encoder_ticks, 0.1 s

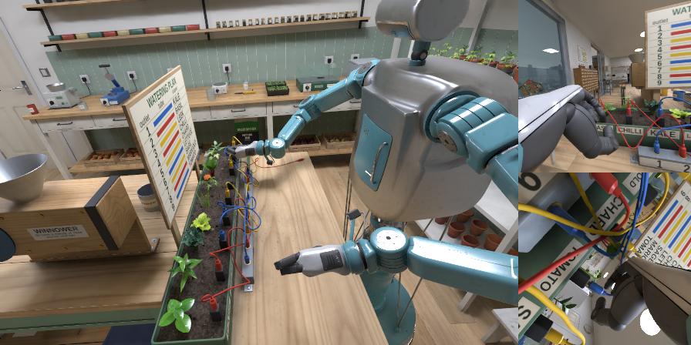R joints 51 44 -80 93 -41 -65 24, 611 -312 151, 67 -74 -5, 74 66 6, 10, tips 18 30 106, 17 66 107, 6 43 75. L joints -28 70 -1 130 -28 -35 133, 443 333 170, 63 -43 -65, -76 -50 -41, 12, tips 17 -28 106, 17 -66 108, 6 -44 74. Torso joints 380. Base. Camera 481 696 652, 1 -84 -54, -100 3 -7
2632,2543,1135,3106,1578,1313,2325,10,18,30,106,17,66,107,6,43,75,1728,2841,2037,3523,1726,1652,3565,12,17,-28,106,17,-66,108,6,-44,74,380,0,0,2048

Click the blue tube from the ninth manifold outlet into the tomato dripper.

2633,2541,1136,3104,1578,1313,2324,10,18,29,106,16,66,107,5,43,74,1728,2841,2037,3523,1726,1653,3565,12,17,-27,106,17,-66,108,6,-44,73,380,0,0,2048
